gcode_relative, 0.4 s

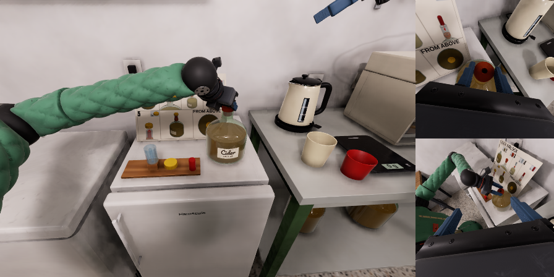R 585 -289 476, 23 77 -60, 93 -35 -9, 110. L 716 -114 216, 61 -48 -63, -62 -79 0, 43. Base. Camera 151 -9 457, 83 -5 -55, -6 -100 0

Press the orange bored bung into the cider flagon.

T1 G91 G1 X-0.4 Y0.0 Z0.2
T2 G91 G1 X-1.1 Y0.2 Z-1.7 A0.2 B0.4 C-0.1 S59.8
